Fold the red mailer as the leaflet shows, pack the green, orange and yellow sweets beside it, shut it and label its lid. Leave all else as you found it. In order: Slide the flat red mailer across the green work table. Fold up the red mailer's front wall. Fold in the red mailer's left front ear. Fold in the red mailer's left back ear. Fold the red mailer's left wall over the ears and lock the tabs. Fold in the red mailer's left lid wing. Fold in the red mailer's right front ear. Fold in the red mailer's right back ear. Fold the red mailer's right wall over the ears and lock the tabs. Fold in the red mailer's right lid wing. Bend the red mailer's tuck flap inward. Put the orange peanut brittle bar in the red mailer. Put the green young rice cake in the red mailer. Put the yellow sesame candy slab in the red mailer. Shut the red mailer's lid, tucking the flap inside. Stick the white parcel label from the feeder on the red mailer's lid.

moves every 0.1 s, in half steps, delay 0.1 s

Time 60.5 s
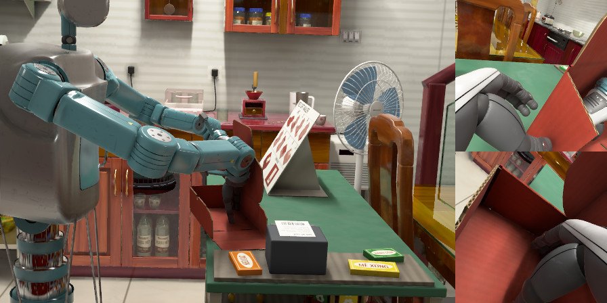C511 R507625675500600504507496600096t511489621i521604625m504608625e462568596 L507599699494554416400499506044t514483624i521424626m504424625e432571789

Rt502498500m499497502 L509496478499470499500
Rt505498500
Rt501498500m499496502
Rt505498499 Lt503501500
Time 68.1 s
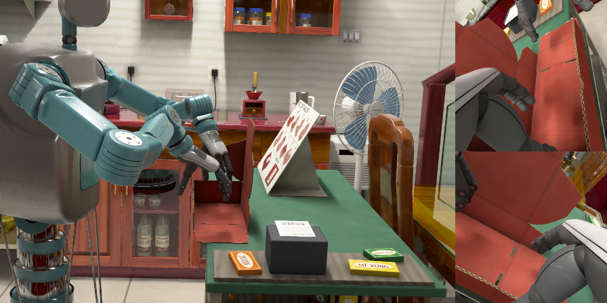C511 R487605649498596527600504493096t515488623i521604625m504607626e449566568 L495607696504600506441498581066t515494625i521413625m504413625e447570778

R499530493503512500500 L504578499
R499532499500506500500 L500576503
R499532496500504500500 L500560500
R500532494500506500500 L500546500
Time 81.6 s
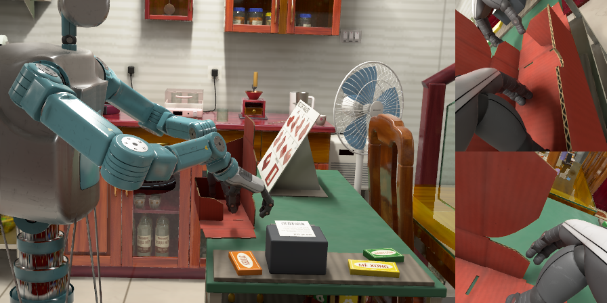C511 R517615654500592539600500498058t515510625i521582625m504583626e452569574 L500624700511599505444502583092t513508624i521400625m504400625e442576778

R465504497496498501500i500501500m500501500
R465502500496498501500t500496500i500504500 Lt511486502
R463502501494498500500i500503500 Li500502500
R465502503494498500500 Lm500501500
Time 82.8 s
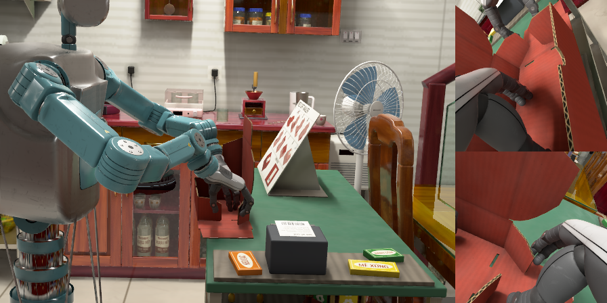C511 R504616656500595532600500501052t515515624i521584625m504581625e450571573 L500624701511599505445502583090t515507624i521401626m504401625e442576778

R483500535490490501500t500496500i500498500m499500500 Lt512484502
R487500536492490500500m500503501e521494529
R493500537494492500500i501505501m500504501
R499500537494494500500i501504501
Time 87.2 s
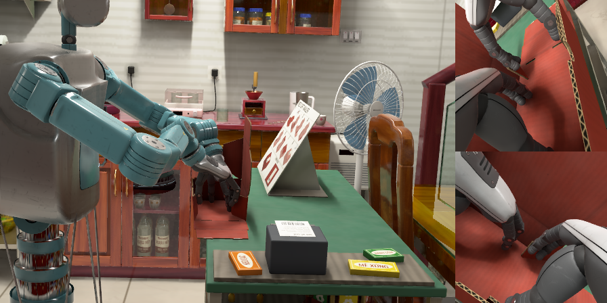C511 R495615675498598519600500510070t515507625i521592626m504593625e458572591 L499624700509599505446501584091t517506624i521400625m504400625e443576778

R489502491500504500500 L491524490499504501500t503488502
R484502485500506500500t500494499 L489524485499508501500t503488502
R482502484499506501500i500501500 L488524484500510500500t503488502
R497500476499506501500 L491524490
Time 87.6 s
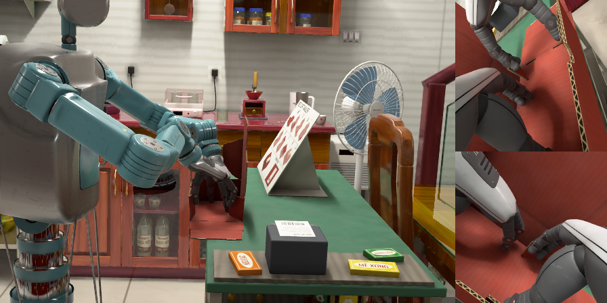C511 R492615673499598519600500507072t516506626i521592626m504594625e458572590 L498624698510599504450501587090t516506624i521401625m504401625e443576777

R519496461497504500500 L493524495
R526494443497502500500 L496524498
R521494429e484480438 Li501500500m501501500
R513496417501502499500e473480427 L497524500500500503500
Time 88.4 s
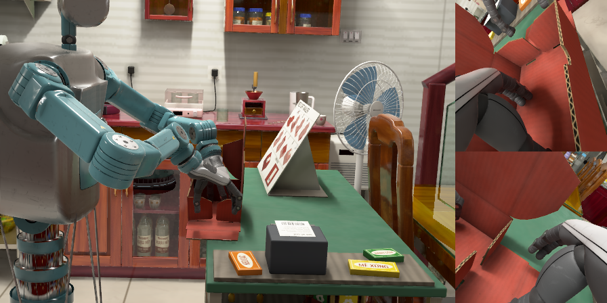C511 R497613644507597522600493499079t515500625i521594626m504594625e447568566 L498624697510599504452501588090t515506624i521401625m504401625e444576777

R494498391520518468500e392488412
R496514398523520466500
R495540409524520464500 Li502499500
R494544437518516472500 L496524498t504487503m501500501
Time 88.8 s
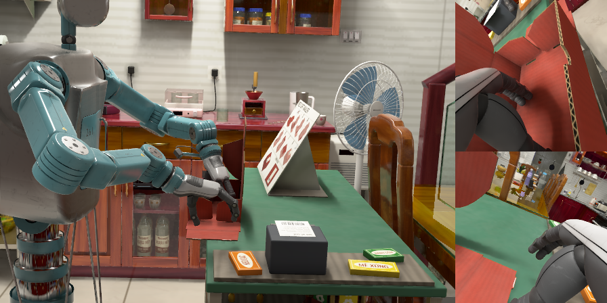C511 R496614622534588534594470483079t515499624i521594626m504594625e425566548 L498624697510599504452501587090t515506624i521401625m504401625e444576777

R495526474
R502508496502502496500 Lt504487502
R503502500
hold
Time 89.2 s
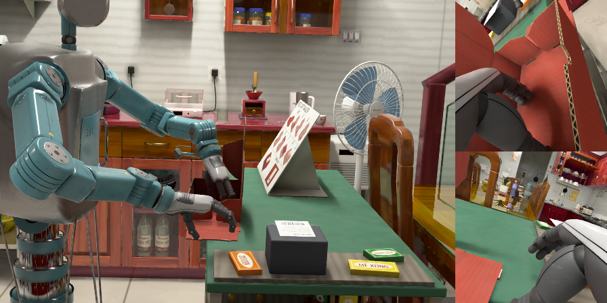C511 R496618617544582537590463476079t515499624i521594626m504594625e416568545 L498624697510599504451501587090t515505625i522400625m505400625e444576776

Lt503488502
R500510503500502500500 Li500501500
R495524507500504500500 Lt503489502
R491534508500506500500
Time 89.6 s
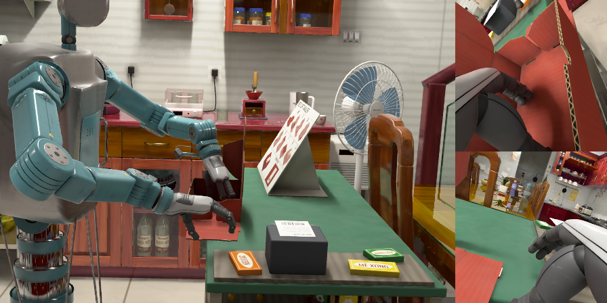C511 R495619617544582537590463475079t515499624i521594626m504594625e416569545 L498624697511599504451501587090t515506625i522400625m504400625e444576776

R491536508499506501500 Li499501501
R495532515 Lm500501500
R499524528500502500500
R507498529511498512500e521500508
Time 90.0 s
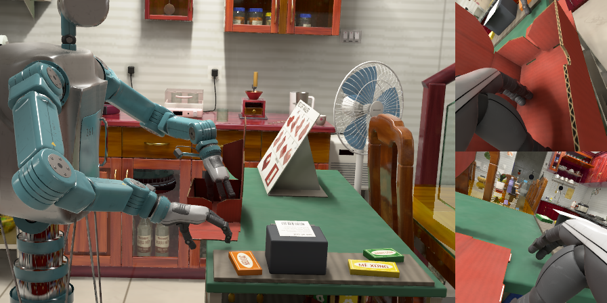C511 R494626620545582535589463473079t515499624i521594626m504594625e416574548 L498624696510599504452501587090t515506625i521401626m504401625e444576776

R513460520527494532500e529456484 Lt504490502
R516436523531488539500
R513434540523484536500 Li500500499
R511438553513480529500t503501500
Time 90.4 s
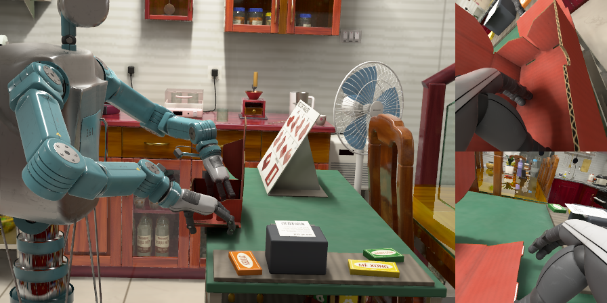C511 R495618626525583550596487474081t513498624i521594626m504594625e421569547 L498624696510599504452501588090t515506625i521401626m504401625e444576777

R507444561505478520500t504501500
R507452564500478511500t504502500 Li501500500
R507458567497478506500t505502501 Lt504490502
R502468555489468500500t504502501e549476523
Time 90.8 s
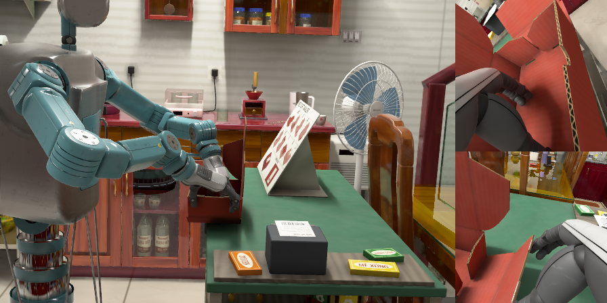C511 R495606638506583555599500489080t514498624i521594626m504594625e431563549 L498624696510599505452501588090t515506625i521401625m504401625e444576776

R493478537478454493500t504502501 Lt504491501m501500501
R489486524474444489500t501501500
R488490517475442488500t498500500i501499500 Li501501500m500500501
R495490510476442486500t498499500
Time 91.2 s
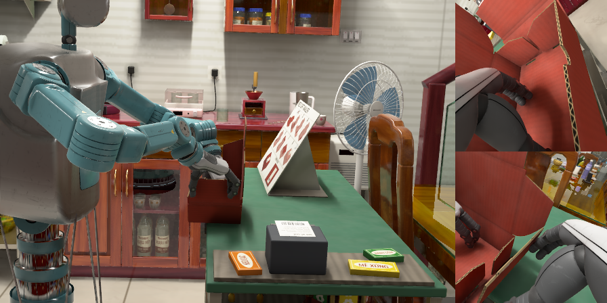C511 R493602645493592539596495529079t517500625i520595626m504594625e440555553 L498624696510599504452501587090t515506624i521401625m504401625e444576776

R501494504479440484500i501499500 Lt504491502
R507496502482440481500i501499500
R510496502482440481500
R508496503488454487500i501500500 Lt504490502
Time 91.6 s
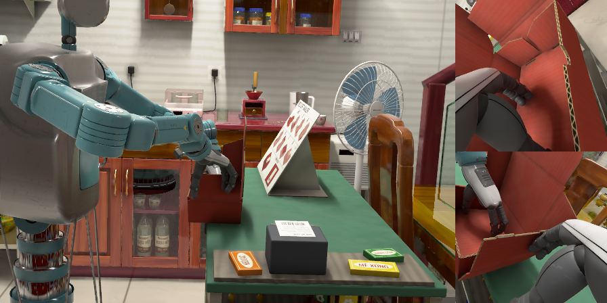C511 R493601645493597522573490567080t516499625i521593625m504594625e444549555 L498624696511599504452501588090t515506624i521401625m504401625e444576776

R504498502495478494500 Li500500501
Lm500499501
hold
R503502500m500499500
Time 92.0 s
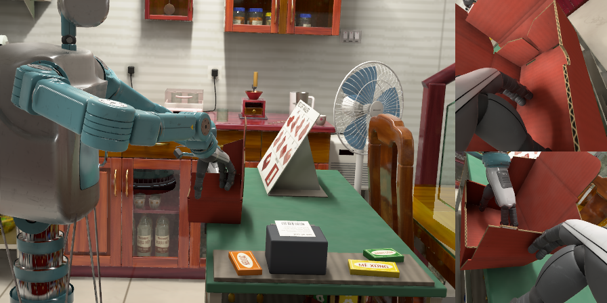C511 R493600645494598519566490574080t516499625i521593626m504594625e445548555 L498624696511599504452501588090t515506624i521401626m504401626e444576776

R505502506503484494500t499505500i500495500m500494500 Lm500499500
R512502513509460483500t499511500i500489500m500488500
R516502520514444476500i500489500m500488500
R519504523514438474500t500510500i500496500m500495500 Li500500499
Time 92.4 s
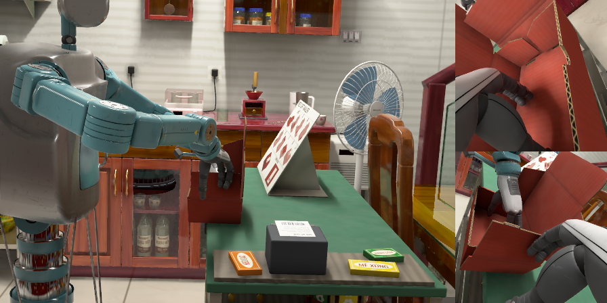C511 R495600648498597523545480587061t515507625i521583626m504584625e446550557 L498624696510599504452501588090t515506624i521401626m504401625e444576776

R519506526515442475500t500502500i500496500m500496500
R517508530521452478500t500502500
R511514536532466484500t500503500
R504524540541480489500
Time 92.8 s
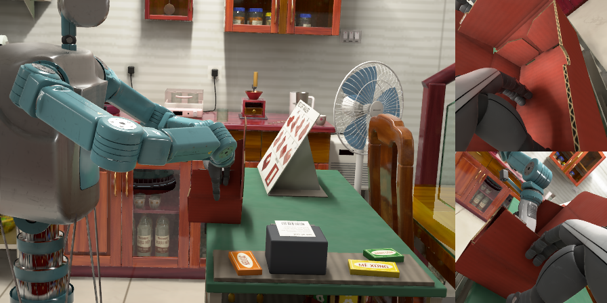C511 R498601654502593536511464593054t515511625i521580626m504580625e448558562 L498624696510599505452501588090t515506624i521400625m504401625e444576776

R503532541547488492500t500502500i500498500m500499500e482584536 Lt505491502
R501534543548490493500t501509499i500495500m500497500e481584547
R500532538523492492500t500501500i501504500m501500500 Li501501501
R502528528482498489500m500501500
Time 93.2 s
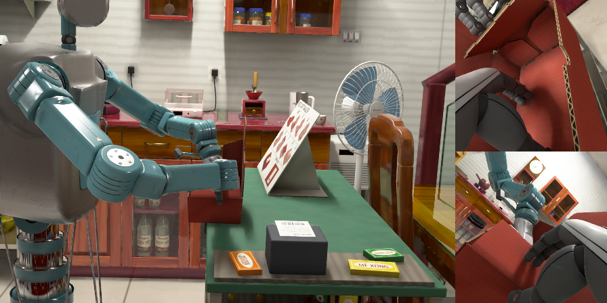C511 R498607664502576564499436577043t515518624i521574625m504578625e445577572 L498624696510599505452501588090t515506625i521400625m504401625e444576776

R505524523455502487500i501507500
R505522517448504485500t500498500i500505500
R505522514448506485500e548420508
R507522513448508485500i499500500 Li500501500
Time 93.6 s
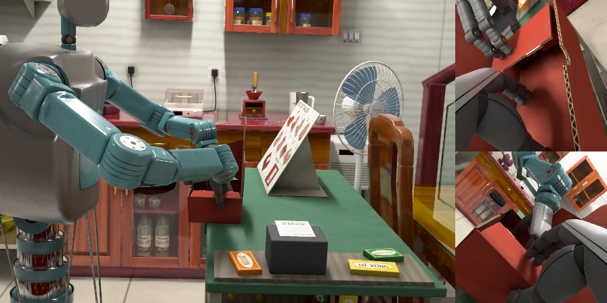C511 R499612667512593535496466594051t515514625i521582625m504580625e454565573 L498624696510599504452501588090t515506625i521400626m504401625e444576776

R505524512450508484500i500498500
R505524512451510482500i500497500
R505520506464508487500 Lt505492501i500502500m500499501
R507510502483504494500
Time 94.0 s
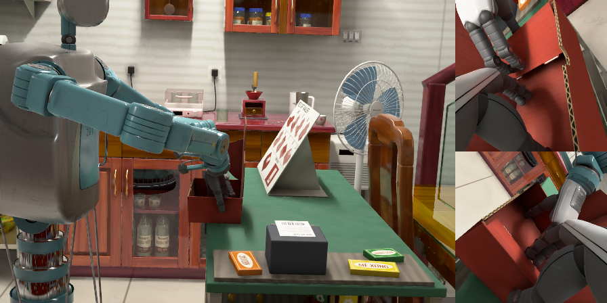C511 R500616668524597504499496600050t515514625i521580625m504580625e461552578 L498624696510599504452501588090t515506625i521400625m504401625e444576776

R504506499496502498500
hold
hold
hold
R504506496500500503500t500505500m500495500 Lm500498500
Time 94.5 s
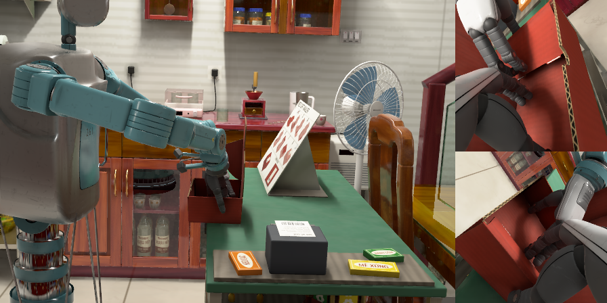C511 R500617668526597500500500600050t515514625i521579625m504580625e462550581 L498624696511599504452501588090t515506624i521401625m504401625e444576776

R505510493501500504500
R505512490503500506500m500495500 Lt505491502
R505512490503500506500t500504500m500501500
R506512492504500504500t500504500m500501500
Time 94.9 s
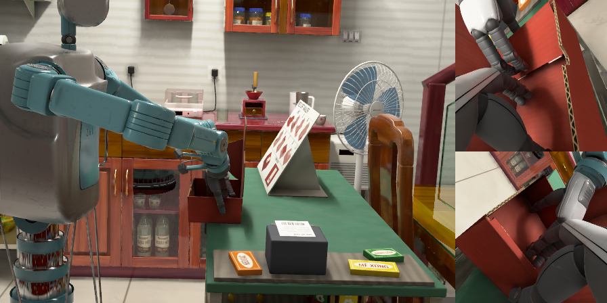C511 R500618667523597501500499600045t515518625i521579625m504577625e462551580 L498624696511599504452501588090t515506624i521401625m504401625e444576776

R506510492504500504500t500504500 Li501501501
R505508490503498503500t500504500
R503506492503498500500t500504500
R503504492503500500500t500504500i499500500
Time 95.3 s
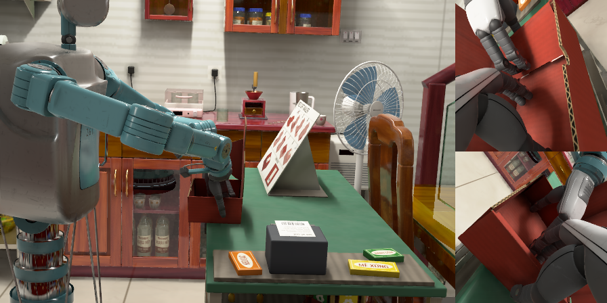C511 R501619665521598504499496600041t515523625i521580625m504578625e460554578 L498624696510599504452501588090t515506624i521401626m504400625e444576776

R503502494504500502500t500504500
R503502494506500500500t500504500
R505502493t500504500i500499500
R503502492504500499500t500504500i500499500m500499500
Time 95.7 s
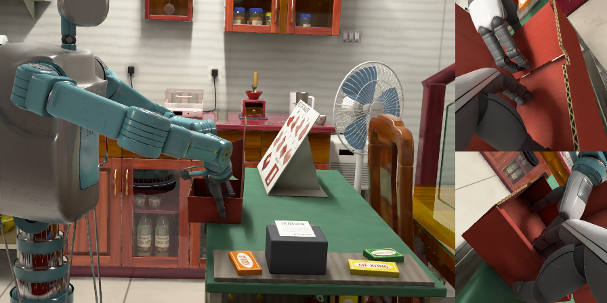C511 R501620664521598507499493600038t516527625i521581625m504579626e459555577 L498624696510599504452501588090t515506624i521401626m504400625e444576776

R505500493506498500500t499504500i500499500m500499500 Li500501500
R503500494i500499500
R503500497t500503500i500499500m500499499
Rt500504500i500499500 Lm500500501
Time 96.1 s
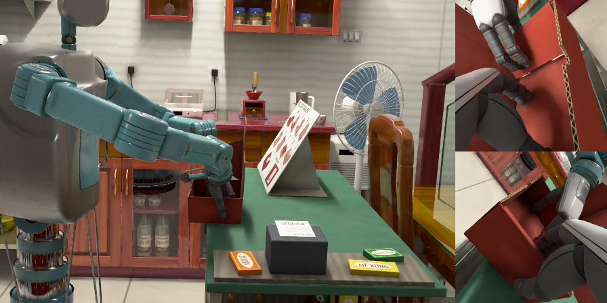C511 R501620663521597510498490599035t515532625i521583625m504581626e458556575 L498624696510599504452501588090t515505624i521401626m504400625e444576776

Ri500499500
Rt500499500m500499500
Rt501513495i500490499m500494499 Lm501500500
Rt503527488i499480497m501489498
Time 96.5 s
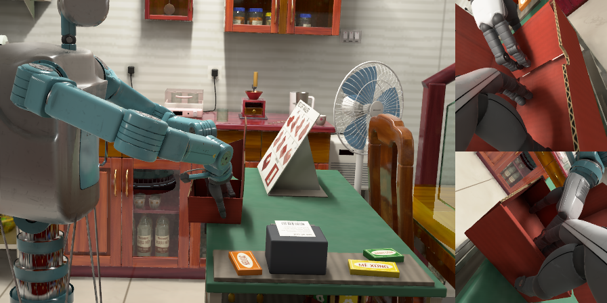C511 R501620663521597510498490599034t515534625i521583625m504581625e458556575 L498624696510599504452501588090t515505624i521401626m504400626e444576776

Rt505536481i499472495m501485496 Li500501500
Ri499478495
Rt504532483i499480495m500491498 Lt504491502
Rt504532483 Lm500501500
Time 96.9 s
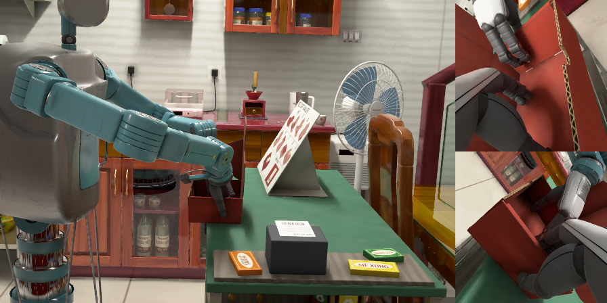C511 R501620661521597510498490600016t516541622i521572624m505572623e458556575 L498624696510599504452501588090t515506624i521401625m504400625e444576776

hold
R501494510503500500500t505533482i500484495m500493498
R500494508511498500500m500494499
R500492506518496499500t505530483i500486495m500494498 Li502499500m500499500
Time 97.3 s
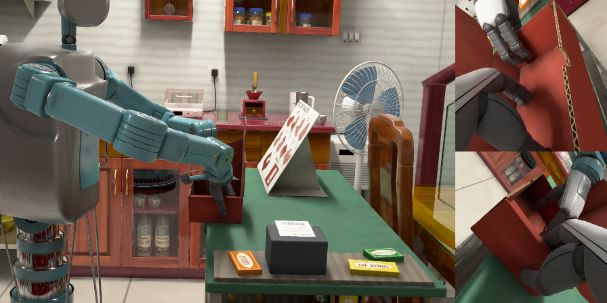C511 R501621661520597511498490599004t515547621i520565623m504566623e457557574 L498624697511599504452502588091t515507624i520402625m504401625e443576777

R498490504521496499500m500493498
R498490504521496499500i500484495m500492497 L494524500
R500488503521494499500
R501488504518494499500t505529483m500491497e488520492 Li502498500
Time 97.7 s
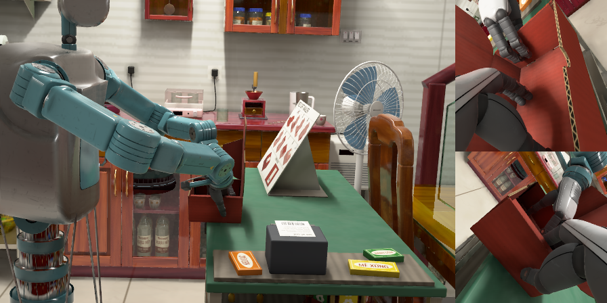C511 R501620661520595524496476597003t515548621i521566624m504567623e453564571 L498624697511599504452502588091t515507624i521402625m504401625e443576777

hold
hold
R500488506504500499500
hold
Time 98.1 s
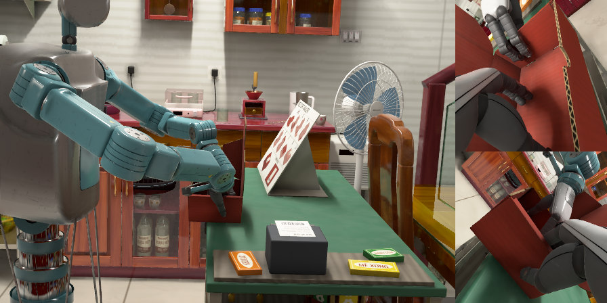C511 R501620661520594529494472596003t515548622i522566624m504566624e452565570 L498624697511599503452502588091t515507624i521402626m504400625e443576777

Li502498499
R501490507500500500500
R501492510489502500500t504528484m500490496 Li502498499
R500496511479504501500 Li502498500
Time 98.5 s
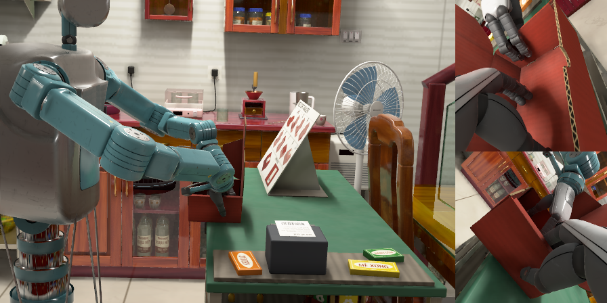C511 R501620661520594528495472596003t516548622i522566624m504567624e453564570 L498624697511599504452502588091t515507624i521401625m504400625e443576777

R500498511473506500500
R500500511472506502500
R501506510472506502500
R500510508469506502500e529458541
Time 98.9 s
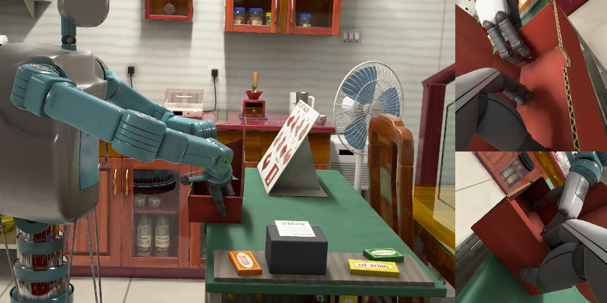C511 R501620661521598507499493600003t515547622i522565624m504566623e460553576 L498624697510599504452501587091t515507624i521401625m504400625e444576777

R501514507469506502500e529462546 Lm500501501
R501518507469506502500
R501520504469506502500
R501524504469506502500t505532480i499484494m501494498 Li501499500
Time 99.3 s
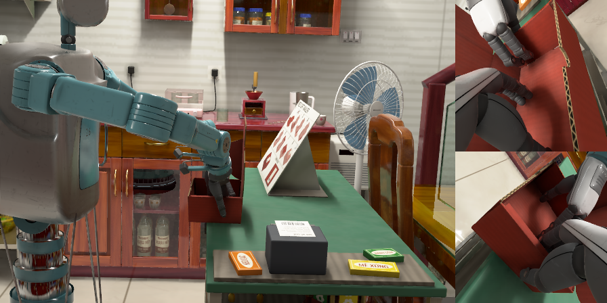C511 R501620662521597488503512599003t515546623i522564624m504565623e464547583 L498624697511599504451501587091t515507624i521400625m504400625e444576776

Lt505490501
hold
hold
Lt506490502
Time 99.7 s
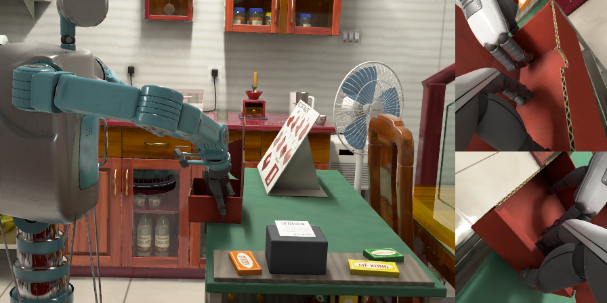C511 R501620662521595476506524597004t515545623i522563623m505564622e466544589 L498624697511599504452501587092t514507624i522400625m504400625e444576777

R502522496t503523488i499491497m500496499
R502516496506498503500t501506498i500498500m500499500 Li500501500m501502500
R502512496513496505500t500499500i500501500m500501500
R502508496515496505500t500499500i500501500m500502500 Lt506489502
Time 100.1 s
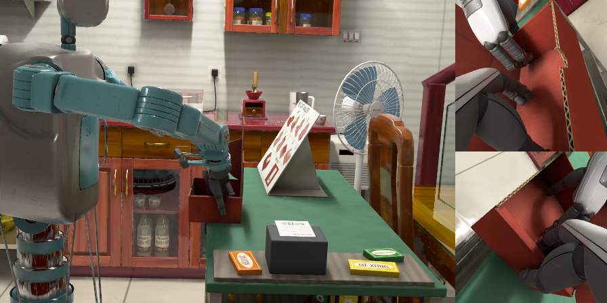C511 R501620662520596479505520598005t515544623i521564623m505564622e466544588 L498624697511599504452501588092t515507624i522400625m504400625e444576776

R502502496517496504500t500499499i500502500m500503500
R502498496518496505500t500498499i500502500m500503500 Li499501500
R501488499517496504500t500490500i500508501m500507501
R500466503513498505500t500483501i500511502m500507502 Lt506488502
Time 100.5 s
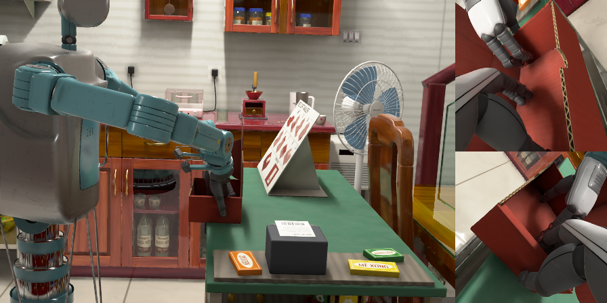C511 R501620662518598492502508600010t515542623i522567623m505567622e463548582 L498624696511599504452501588092t515507624i522400625m504401625e444576777

R498448504510498505500m500505503
R498440504507498505500t500490501i500504501
R497448500504500507500i500499500m500499501e499474490 Lt507487503i499502501
R498466491500500508500i500496500m500497500e499476493
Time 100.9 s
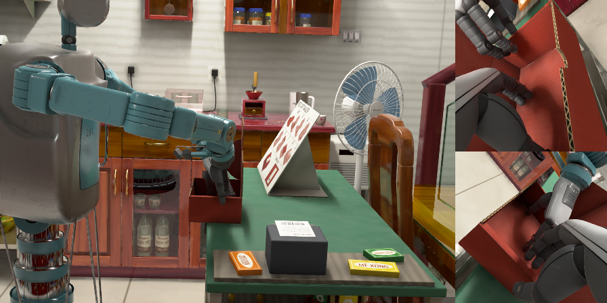C511 R500609663515599499500501600034t515526624i522576625m504574625e462546578 L498624696511599504452501588092t515507624i521400625m504401625e444576777

R497484481495500510500i500495500m500496500
R495488477493500510500i500495500 Lm501502501
R495494480494500508500i500496500
R498506489 Li500502500
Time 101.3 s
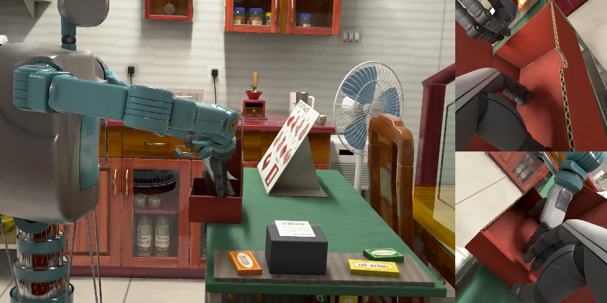C511 R498604658508600495500505600030t515525624i521570625m505570625e462542577 L498624696511599504452501588091t515507625i521400626m504401625e444576777

R502518496 Lt503493501
R504522499 Lt501493502i500504501
R503522500 Lt500489502i500506501m500503500
R501526499499502501500 L496524501500500503500t501490502
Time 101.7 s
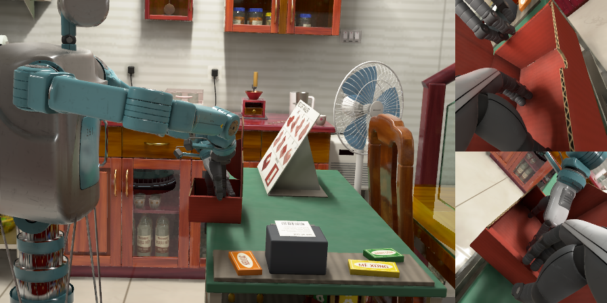C511 R498606658507600496500504600029t515525624i522568625m505569625e461543577 L498624696511599504452502588091t514507624i521401626m504401625e444576777

R502530496i499502501 Lt501488502i500506501m500503500
R502530493
Ri499505503 Lt502490502
Ri500506503m499501501 Lt502492501i501504501m500501500
Ri500507503 Lt502493501i501503501
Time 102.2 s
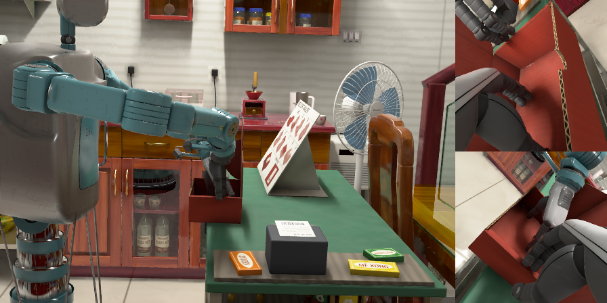C511 R498607659507600497501503600027t515525624i521565624m504569625e461544576 L497624696511599504452502587090t513507624i520401625m504402625e444576776

R502522490493500498500t500495500i500513502m500505500 Lt502494501m501500500
R498498489488500487500t500490500i500521502m500512500 Lt502495501i501502500
R492476480488510484500t500485500i500528500m500516500 Lm500499500
R487458466493538501500t500482500i500532498m500517500e482448465 Lt502496501i501501500
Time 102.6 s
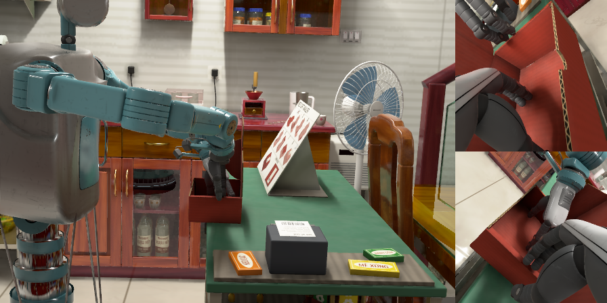C511 R498605657512599493502507600043t515519624i521578626m504577625e460540574 L498624696510599503452502588091t513508624i520402625m504402625e444576777

R485452448501566521500t500481500i500519498m500517500e472450455 Li501500500
R488462440504582531500t500481500i500511500m500517500e468464453
R493474436506588536500t500483499i500506500m500517500e465476453
R494476435504588537500e465476459 Lt502496501
